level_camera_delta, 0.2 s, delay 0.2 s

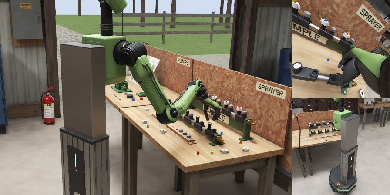R 382 622 1832, 0 100 0, 99 0 11, 18, tips 15 30 124, 23 64 126, 6 63 125, -10 40 66. Base. Camera 743, 0 27 96, 100 -2 0

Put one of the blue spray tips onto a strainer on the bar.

R561517544500491499501t500500500i500500500m500500500r500500500 B500500500
